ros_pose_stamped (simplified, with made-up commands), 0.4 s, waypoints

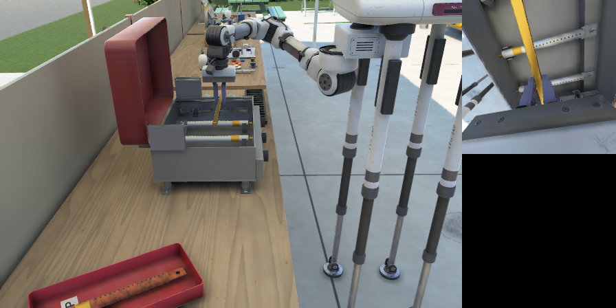R 651 53 209, 0 0 -100, 100 -2 0, 13. Base. Camera 553 1380 674, 4 -89 -45, -100 -3 -3
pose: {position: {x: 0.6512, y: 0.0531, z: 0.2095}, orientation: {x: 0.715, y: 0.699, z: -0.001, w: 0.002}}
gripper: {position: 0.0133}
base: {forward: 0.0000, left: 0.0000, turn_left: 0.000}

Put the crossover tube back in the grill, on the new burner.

pose: {position: {x: 0.7188, y: 0.1059, z: 0.1988}, orientation: {x: 0.715, y: 0.699, z: 0.001, w: 0.002}}
gripper: {position: 0.0004}
